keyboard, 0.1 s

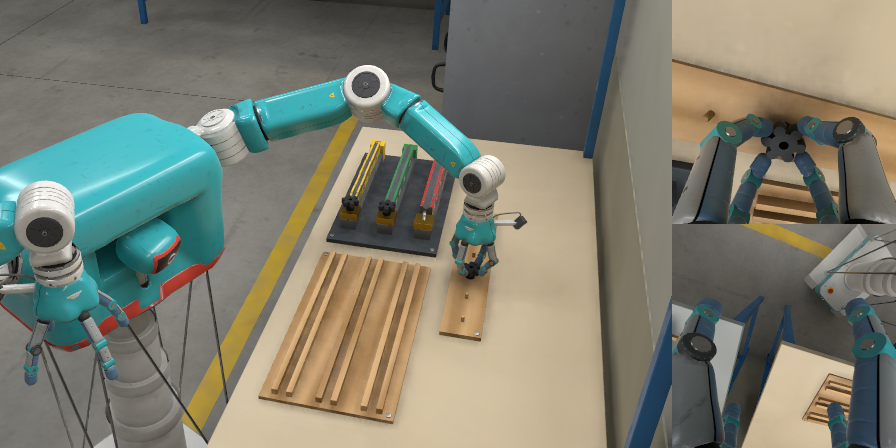R -354 727 769, 0 100 0, 64 1 77, 126, tips 0 -73 123, 72 0 123, 0 72 123, -72 0 123. L 279 971 1269, 0 100 -1, 72 -1 -69, 38, tips 0 25 123, 22 0 124, 0 -26 124, -23 0 123. Base. Camera 1871, 0 56 83, 100 0 0

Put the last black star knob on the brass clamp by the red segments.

L> x2 thumb 0 -4 -1 index -2 0 -2 middle 0 5 -1 ring 2 0 -1
